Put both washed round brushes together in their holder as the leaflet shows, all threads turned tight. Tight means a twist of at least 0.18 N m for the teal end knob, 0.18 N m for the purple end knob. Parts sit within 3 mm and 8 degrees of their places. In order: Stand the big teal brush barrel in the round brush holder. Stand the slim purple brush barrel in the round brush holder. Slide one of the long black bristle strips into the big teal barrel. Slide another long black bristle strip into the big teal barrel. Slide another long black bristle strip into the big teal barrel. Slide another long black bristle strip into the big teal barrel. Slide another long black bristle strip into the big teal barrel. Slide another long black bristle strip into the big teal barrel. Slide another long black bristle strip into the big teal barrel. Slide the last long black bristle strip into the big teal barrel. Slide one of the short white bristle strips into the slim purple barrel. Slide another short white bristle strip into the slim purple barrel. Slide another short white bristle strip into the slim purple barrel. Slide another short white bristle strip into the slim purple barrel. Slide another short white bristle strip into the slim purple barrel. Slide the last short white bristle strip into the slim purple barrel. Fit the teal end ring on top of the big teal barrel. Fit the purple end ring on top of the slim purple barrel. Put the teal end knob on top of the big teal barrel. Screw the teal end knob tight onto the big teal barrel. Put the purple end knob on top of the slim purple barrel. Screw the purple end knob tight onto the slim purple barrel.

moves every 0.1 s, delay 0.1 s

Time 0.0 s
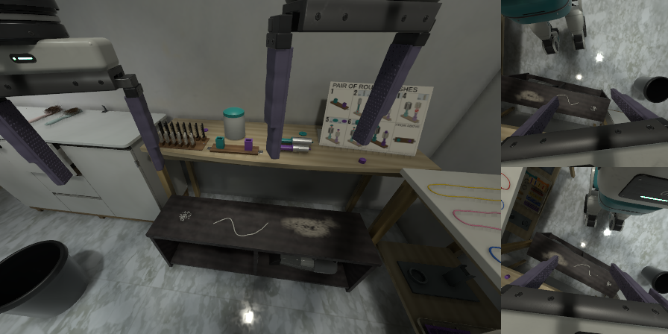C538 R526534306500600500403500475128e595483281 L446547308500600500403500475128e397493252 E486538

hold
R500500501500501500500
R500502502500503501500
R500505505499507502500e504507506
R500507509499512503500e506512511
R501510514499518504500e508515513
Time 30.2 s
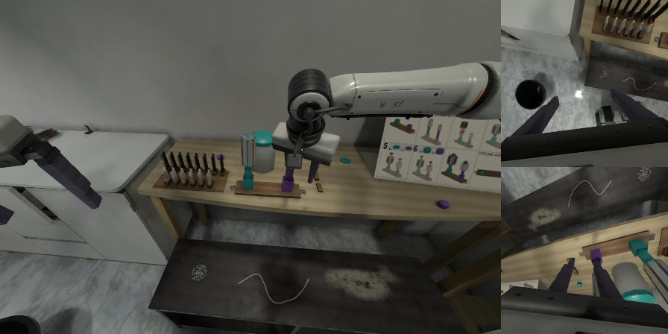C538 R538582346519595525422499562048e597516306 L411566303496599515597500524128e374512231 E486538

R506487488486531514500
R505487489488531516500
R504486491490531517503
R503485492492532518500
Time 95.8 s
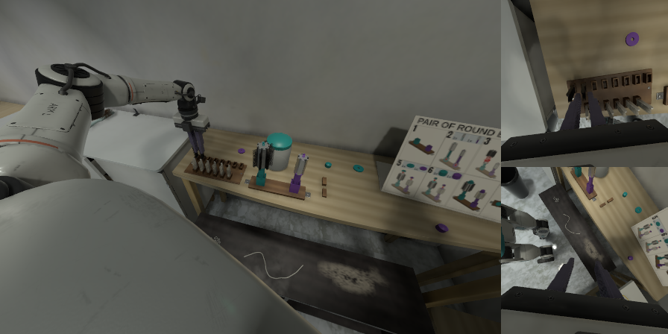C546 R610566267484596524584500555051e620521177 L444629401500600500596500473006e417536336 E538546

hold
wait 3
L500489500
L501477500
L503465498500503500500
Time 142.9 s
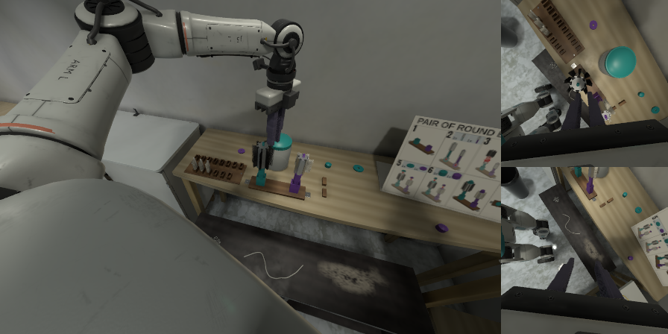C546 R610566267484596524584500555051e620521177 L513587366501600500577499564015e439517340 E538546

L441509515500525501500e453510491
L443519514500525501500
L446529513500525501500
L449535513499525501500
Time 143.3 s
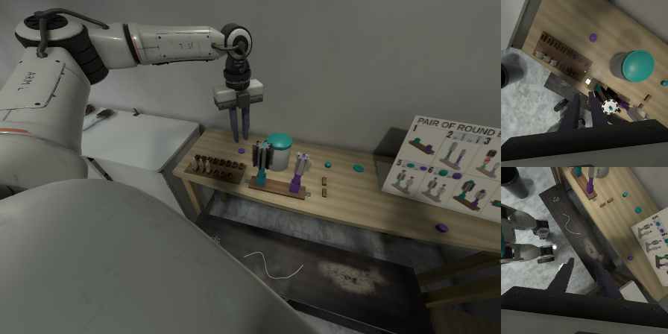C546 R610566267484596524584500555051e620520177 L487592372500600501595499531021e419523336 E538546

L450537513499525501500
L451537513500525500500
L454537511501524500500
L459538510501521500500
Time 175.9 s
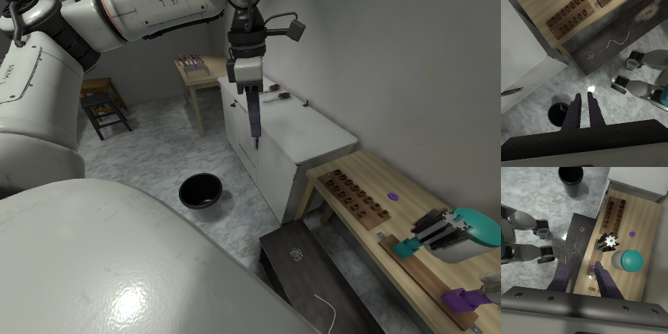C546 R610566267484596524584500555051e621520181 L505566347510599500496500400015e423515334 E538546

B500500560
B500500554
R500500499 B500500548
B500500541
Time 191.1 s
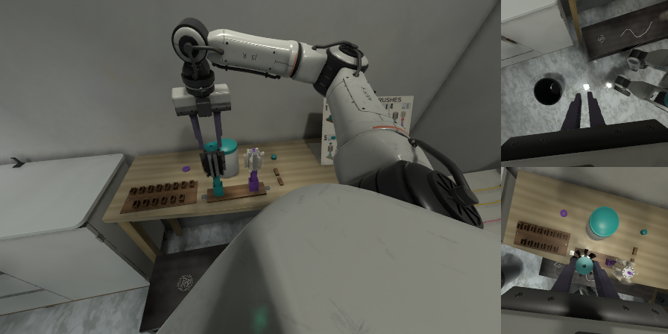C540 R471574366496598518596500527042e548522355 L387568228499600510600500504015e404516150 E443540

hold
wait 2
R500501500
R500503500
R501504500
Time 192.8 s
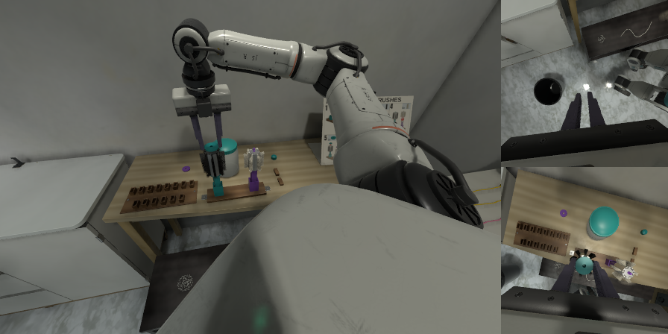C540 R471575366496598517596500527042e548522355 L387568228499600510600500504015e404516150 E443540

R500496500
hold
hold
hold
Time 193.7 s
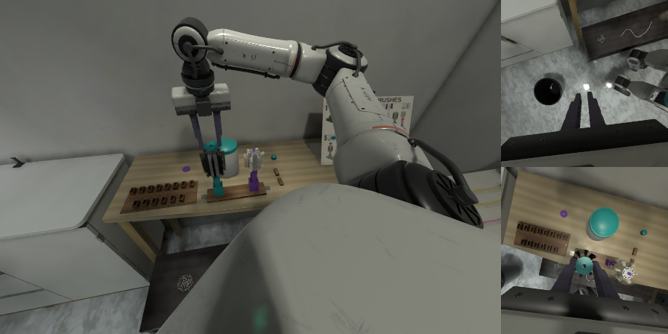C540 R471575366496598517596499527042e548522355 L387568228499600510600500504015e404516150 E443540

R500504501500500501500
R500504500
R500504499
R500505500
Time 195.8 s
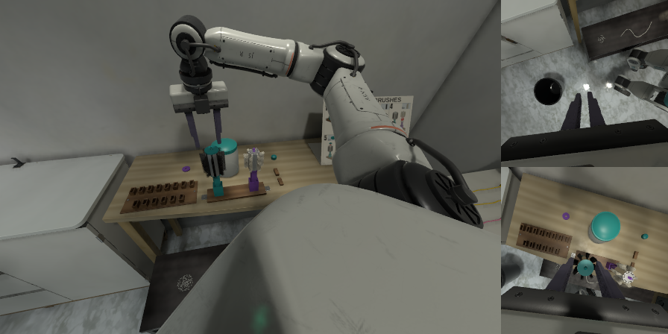C540 R465574371493598518594500534054e543522355 L386568228499599510600500504015e404516150 E443540

R458518537504484502500e469502501
R457524537505484503500e470504500
R459529535505485503500
R461534533505487503500
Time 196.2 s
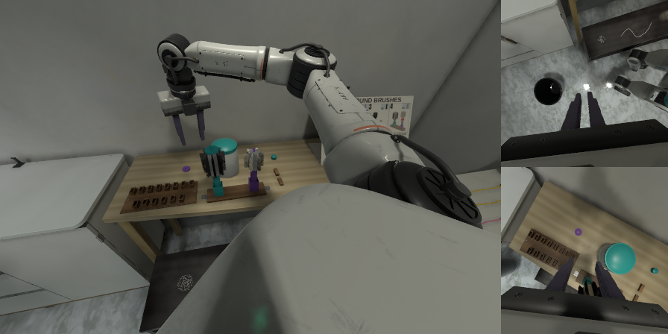C540 R447584386486597521584500554054e529524355 L387568228499600510600500504015e404516150 E443540

R464539531504490503500
R467543529504493503500
R470546526504494503500
R475547522503495503500
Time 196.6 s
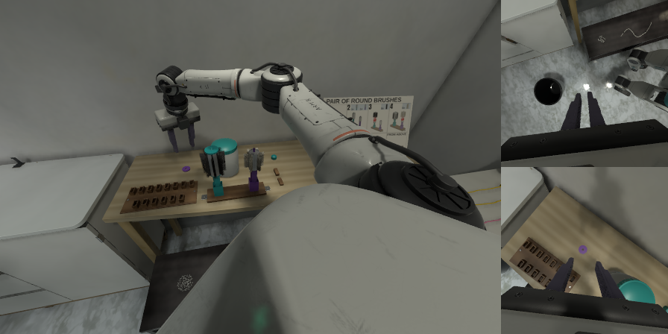C540 R433602399481595523577500564054e515533353 L387568228499600510600500504015e404516150 E443540

R481546517503497503500
R487540511
R494531506
R498519502
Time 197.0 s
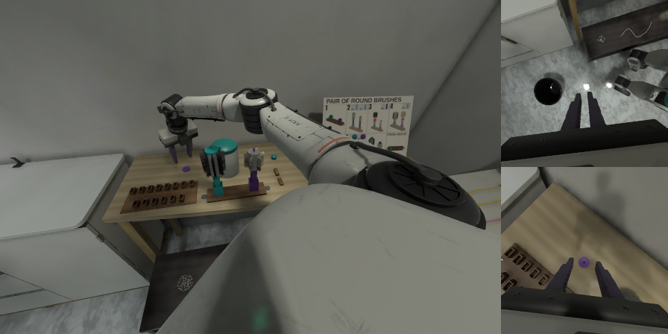C540 R427619404478594524575500566054e506543350 L387568228499600510600500504015e404516150 E443540

hold
hold
R500500501500499500500
hold
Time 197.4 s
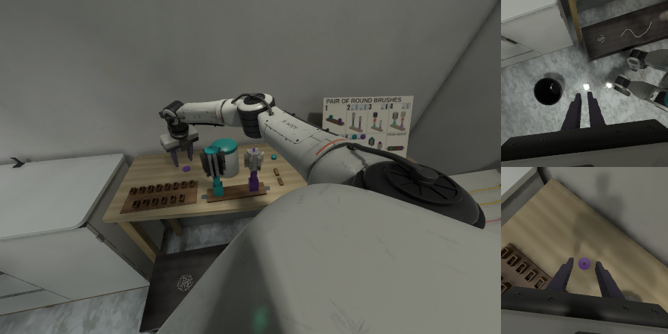C540 R427621404478594525574500567054e506544350 L387568228499600510600500504015e404516150 E443540

R500501500500500500500
hold
R500501500
R500507501
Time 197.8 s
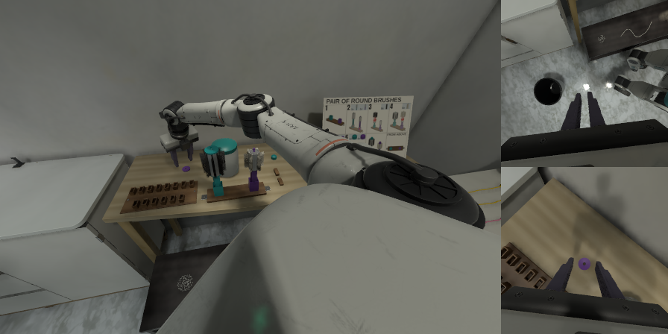C540 R427621404478594525574500567054e506544350 L387568228499600510600500504015e404516150 E443540

R499514502
R498518503
R497518503
R499514502
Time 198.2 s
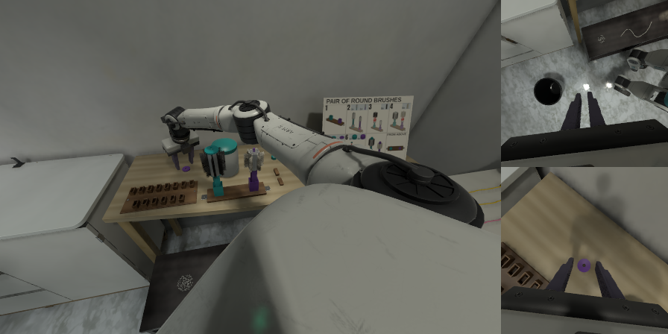C540 R426628405478594525574500567054e502548348 L387568228499600510600500504015e404516150 E443540

R499510501
hold
R499502500
hold
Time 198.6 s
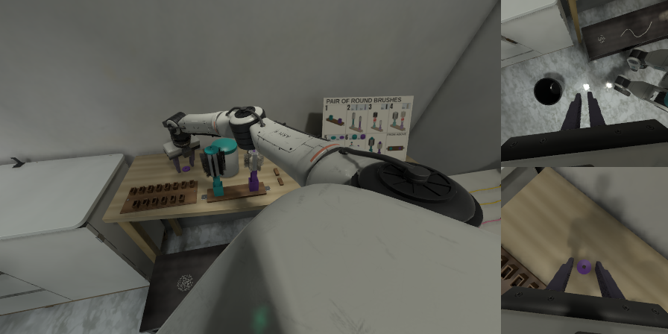C540 R426631406478594525574500567054e501550347 L387568228499600510600500504015e404516150 E443540

R500500500500500500460
R500500500500500500460
R500500500500500500460
R500500500500500500460
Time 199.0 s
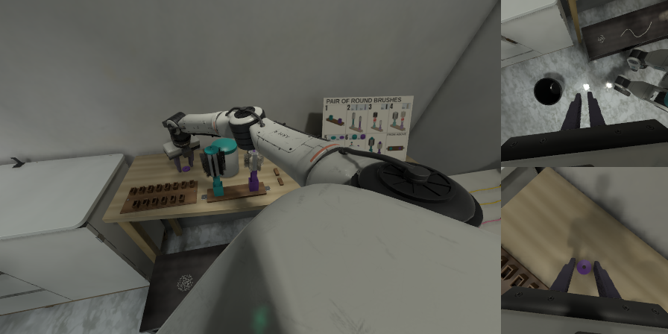C540 R426631406478594525574500567035e501550347 L387568228499600510600500504015e404516150 E443540

R500500500500500500490
R500500500500500500490
R500500500500500500490
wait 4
R500488500
R501476500
R505463498
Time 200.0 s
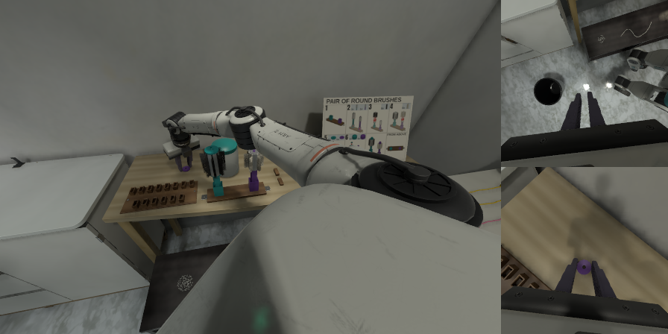C540 R426627405477594525574500567034e503547348 L387568228499600510600500504015e404516150 E443540

R511455496
R521451493
R530452489e543469514
R535453487
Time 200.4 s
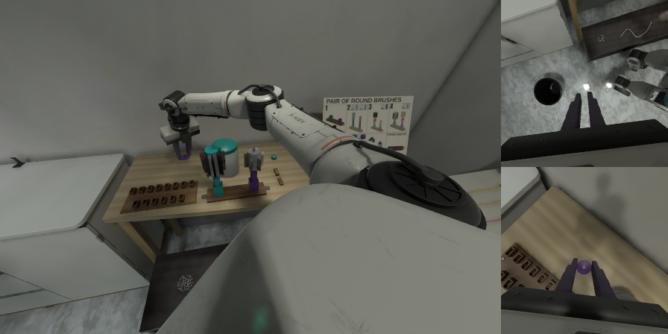C540 R433608403477594526574500567034e518535354 L387568228499600510600500504015e404516150 E443540

R537454485
R538454485
R538455486
R539458486
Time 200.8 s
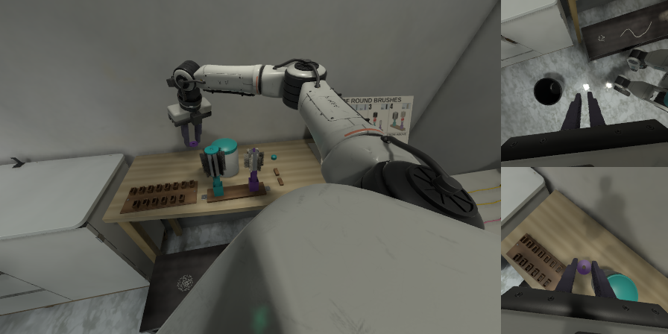C540 R449587397477594526574500567034e538527356 L387568228499600510600500504015e404516150 E443540

R541462485
R543471484
R544481484
R543490484
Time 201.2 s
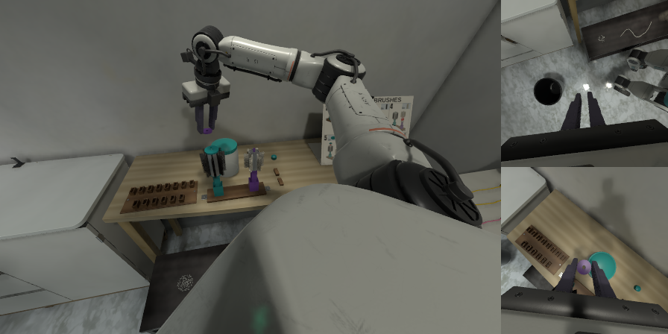C540 R466573390477594526574500567034e555527354 L387568228499599510600500504015e404516150 E443540

R542496484
R542499484
R541501485
R539504486
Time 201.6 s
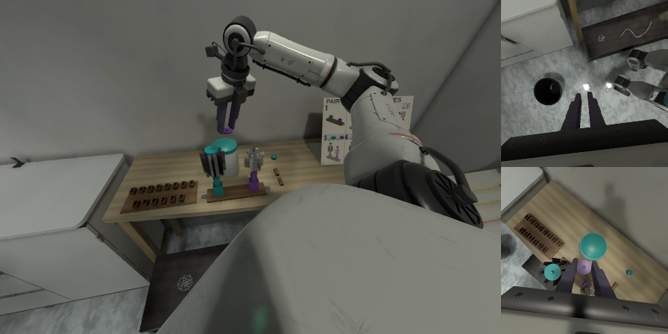C540 R485571383477594526574500567034e571534350 L387568228499599510600500504015e404516150 E443540

R535508487
R523513492
R510516496
R503511499
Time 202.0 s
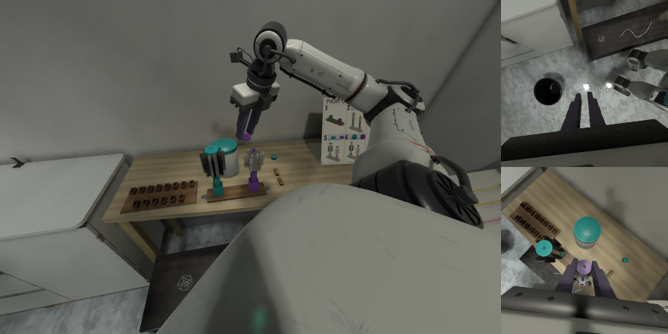C540 R497575379477594525574500567034e580540345 L386568228499599510600500504015e404516150 E443540

R501504500
hold
hold
R505501493
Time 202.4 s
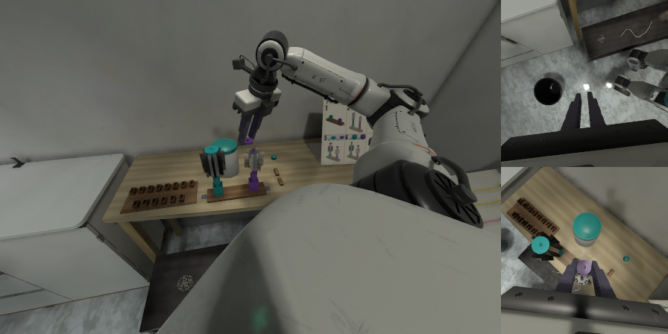C540 R498577379478594525574500567034e581540345 L387568228499600510600500504015e404516150 E443540

R511501487
R513503486
R511504488e507510493
R506503493
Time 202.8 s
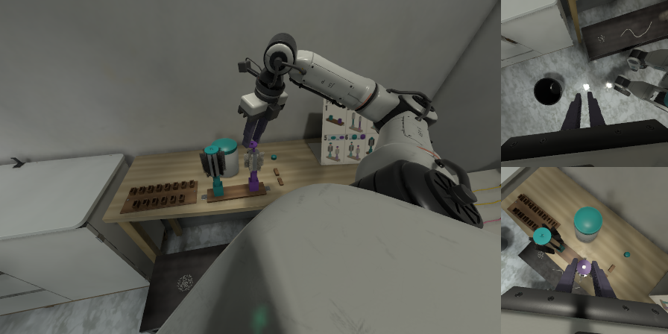C540 R502578373477594525574500567034e585543341 L387568228499600510600500504015e404516150 E443540

hold
hold
hold
R500501501
R500503501
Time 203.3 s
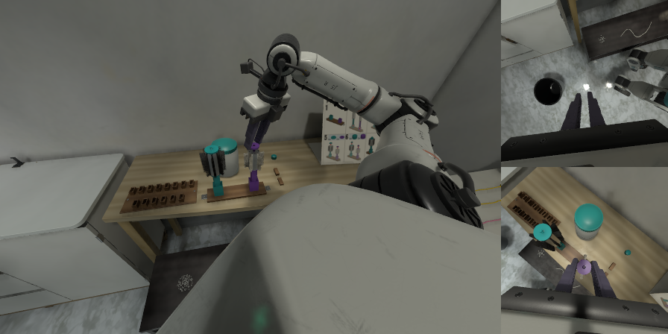C540 R503578373478594525574500567034e586544341 L387567228499600510600500504015e404516150 E443540

R500504500
R500504500
R500504500
R500505500
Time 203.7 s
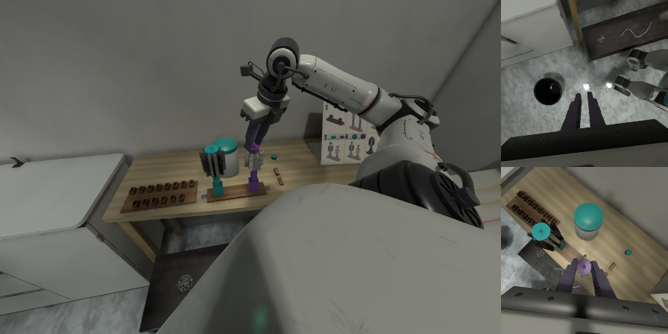C540 R503580373478594525574500567034e586544341 L387567228499600510600500504015e404516150 E443540

R500505500
R500504500
R500504500
R500504500
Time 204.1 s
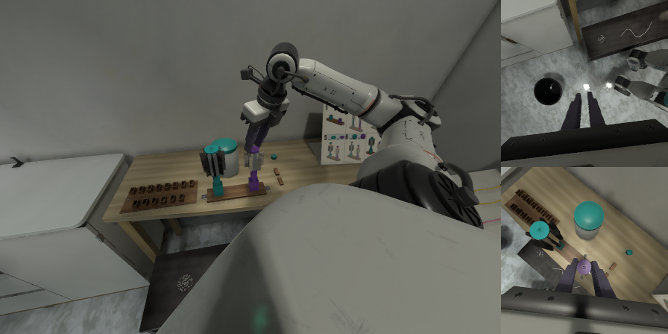C540 R503582373478594525574500567034e587544340 L387567228499600510600500504015e404516150 E443540

R500503500
hold
hold
R500501500500500500512
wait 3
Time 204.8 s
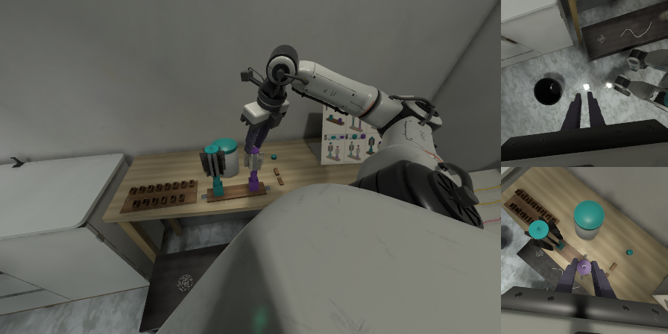C540 R503582373477594525574500567034e587544340 L387567228499600510600500504015e404516150 E443540

hold
hold
R500494500
R500484500
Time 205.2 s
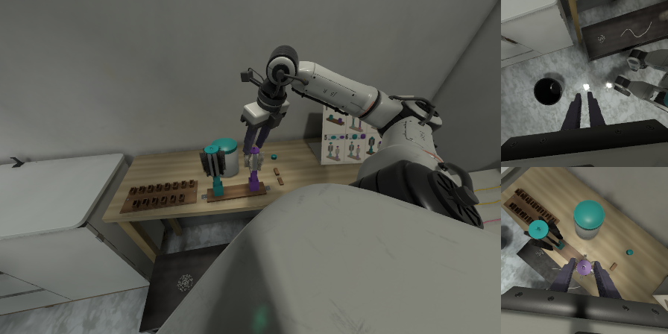C540 R503582373478594525574500567046e587544340 L387567228499600510600500504015e404516150 E443540

R500472500
R499463499
R489466492499503499500
R473478480498508498500
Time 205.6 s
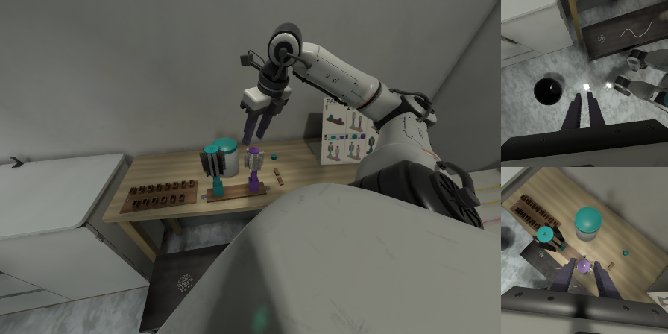C540 R502569372477594525575500566046e581540344 L386567228499600510600500504015e404516150 E443540

R461491471497511497500
R455499467496512497500e456466518
R454503466496513498503e451465514
R454503465496513498500
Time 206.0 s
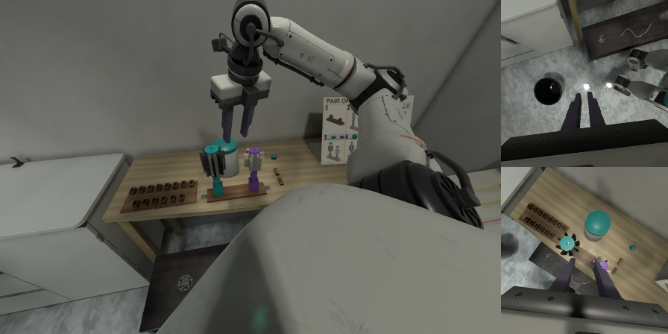C540 R485566359486596523585500553046e562526352 L387568228499600510600500504015e404516150 E443540

R454505466496512498500
R457504468496512499500
R465503473497510500500
R475502481498506500500
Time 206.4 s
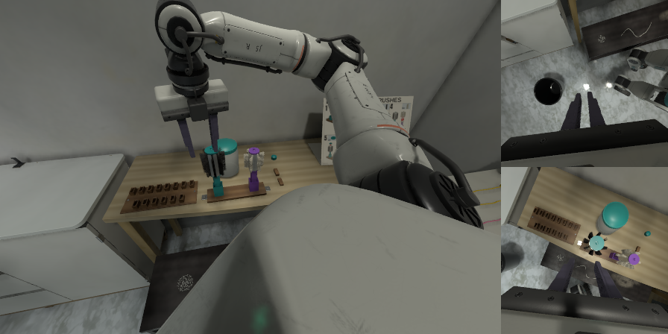C540 R466568345493598520593499536049e539517354 L387568228499600510600500504015e404516150 E443540

R485501489498503500500
R494500496499502501500
hold
hold
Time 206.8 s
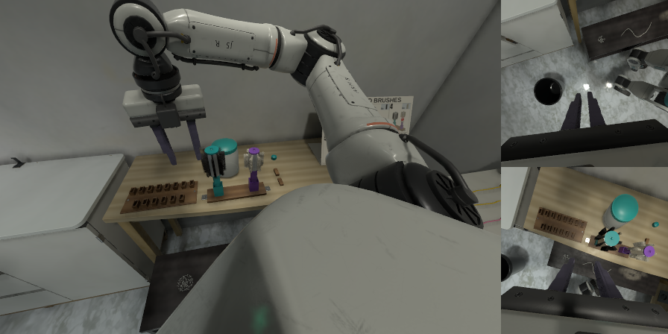C540 R461569341494598519595500532049e534516353 L387568228499600510600500504015e404516150 E443540

hold
B500500496
B500500484
B500500467
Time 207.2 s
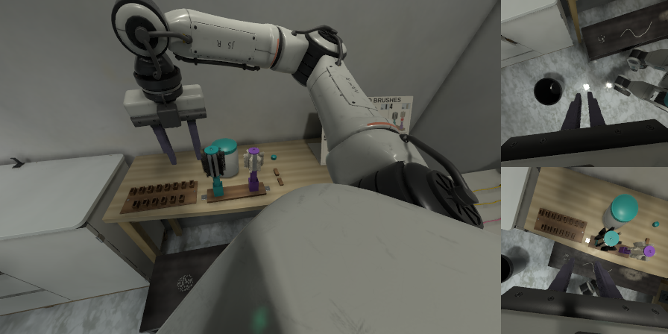C540 R461568341494598519595500532049e536516353 L387568228499599510600500504015e403517151 E443540

R501501501 B500500452
L500500502 B500500441
R501500501 B500500435
B500500434
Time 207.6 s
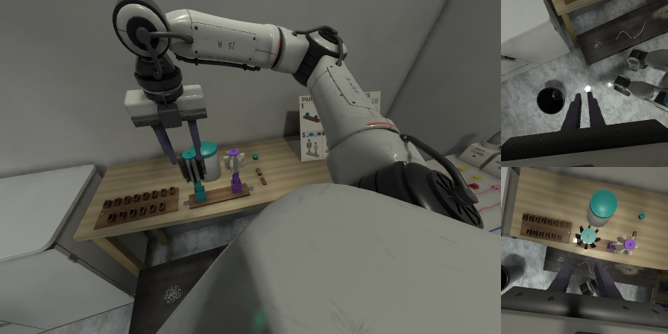C540 R461569341494598519595500532049e538516353 L386568228499600510600500504015e402516153 E443540

R501500500 B500500438
B500500447
B500500460
R499500499 L500500499 B500500477
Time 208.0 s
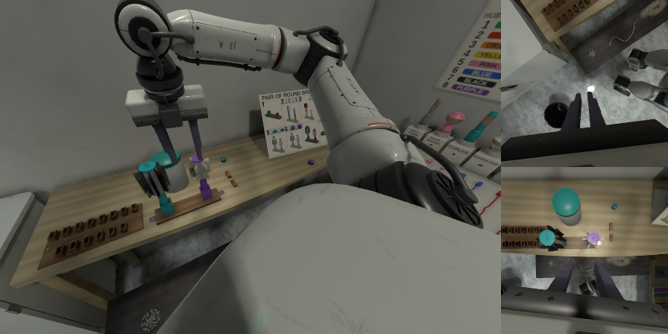C540 R461569341493598519595500532049e537516353 L386568228499600510600500504015e403516151 E443540

hold
R498500499 L500500498
hold
hold
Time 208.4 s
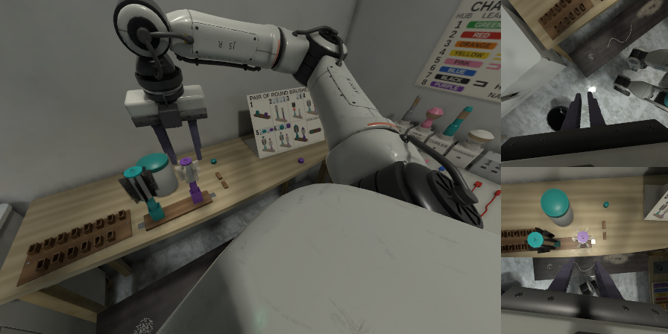C540 R461569341493598519595500532049e534516354 L387568228499600510600500504015e404517150 E443540

hold
E505500
E525499
E553499
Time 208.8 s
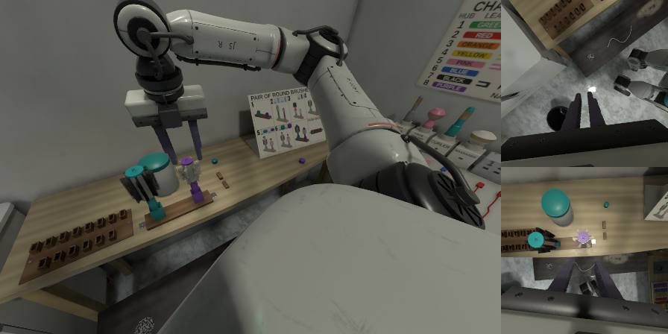C540 R464569342494598519596500529049e538516352 L386568231500600510600500501015e402517152 E445540

E575500
E576500
E555500
hold
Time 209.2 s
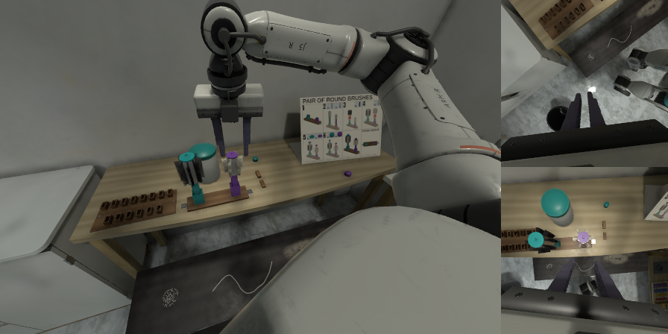C540 R498569348500598520600500499049e572516336 L391568265503600510596500472015e382517185 E462540

hold
hold
hold
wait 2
R503503510500499500500
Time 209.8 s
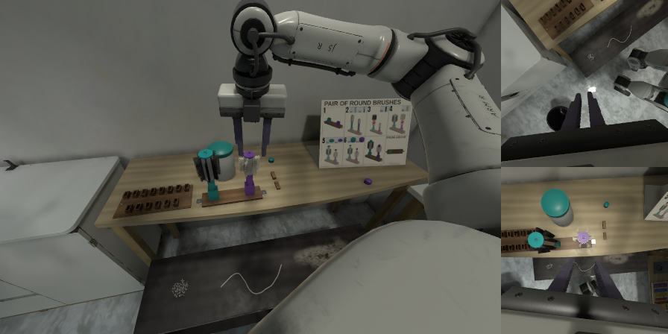C540 R503569348501598520600500495049e576516333 L393568269503600510595500468015e381517190 E465540

R507506521500498500500
R511510533499496500500
R514512543500495500500
R517514550500495500500
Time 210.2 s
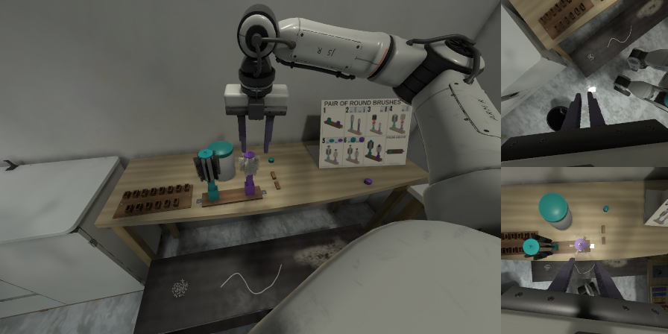C540 R506572359500598519600500500049e579520333 L393568269503599510595500468015e381517190 E465540

R518515553500494500500
R518517553500494500500
R517520552501495500500
R516525550501495500500e494508504
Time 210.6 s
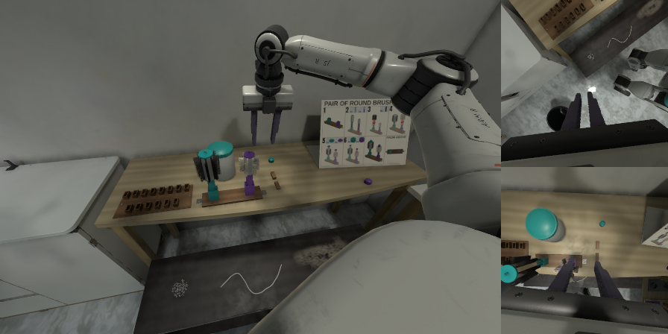C540 R514579382498598518600500508049e580525334 L393568269503599510595500468015e381517190 E465540

R516529549501496500500e490508505
R515533546501497500500
R514537543501497500497
R513539541
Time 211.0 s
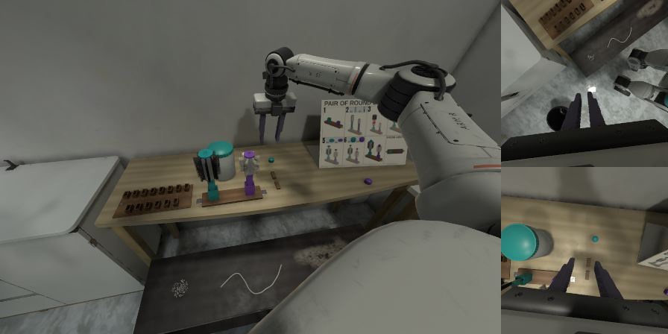C540 R521592402498599517599500514049e574530337 L393568269503599510595500468015e381516190 E465540

R512540539501498500500
R509541532501498500497
R506540523
R502533513
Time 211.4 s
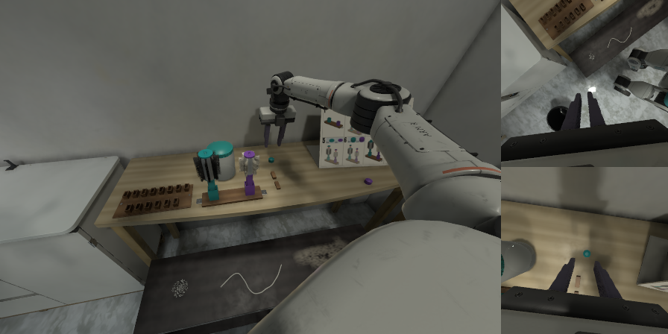C540 R527610417497599517599500516046e562539340 L393568269503600510595500468015e381516190 E465540

R500523506
R499512502
hold
hold
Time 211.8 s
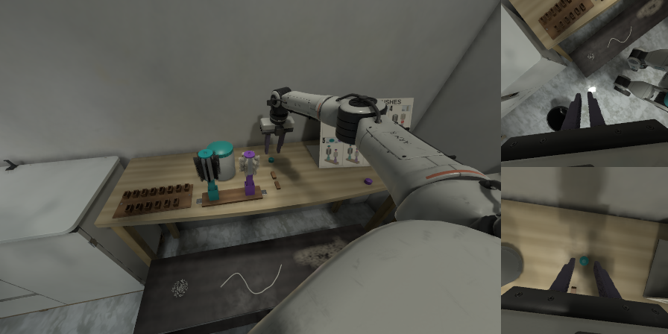C540 R527618420497598518599500516046e560542340 L393568269503600510595500468015e381516190 E465540

hold
R500510501
R500520501
R499523501
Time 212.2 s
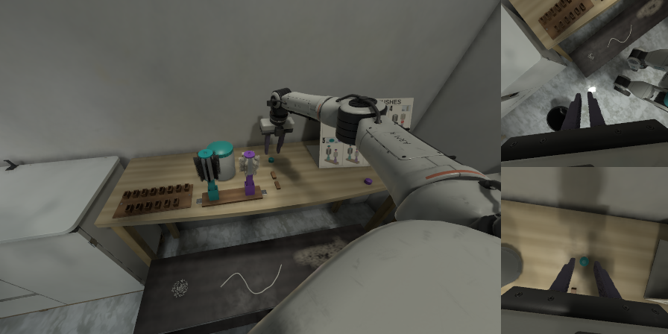C540 R527621420497598518599500516046e559544340 L393568269503599510595500468015e381517190 E465540

R499521502
R500517502
R500513502
hold
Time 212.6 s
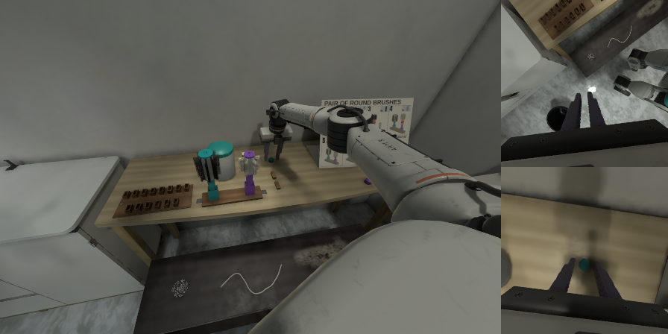C540 R527630421497598518599500516046e555549340 L393568269503600510595500468015e381516190 E465540

R500502500
hold
R500500500500500500460
R500500500500500500460
R500500500500500500460
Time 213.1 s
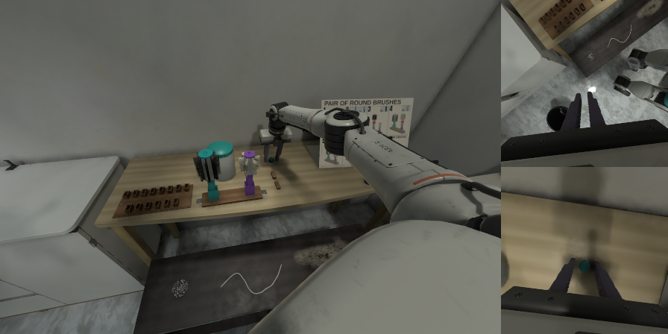C540 R527631421497598518599500516046e555549340 L393568269503600510595500468015e381516190 E465540

R500500500500500500460
hold
hold
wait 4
R500488500
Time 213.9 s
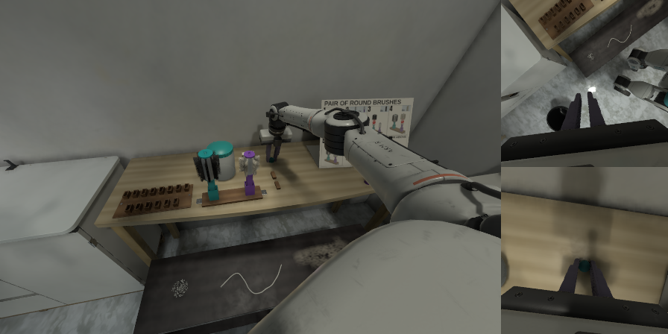C540 R527631421497598518599500516026e555549340 L393568269503600510595500468015e381516190 E465540

R499475500500499500500
R497462497
R491455492500499500500
R483451485500498500500
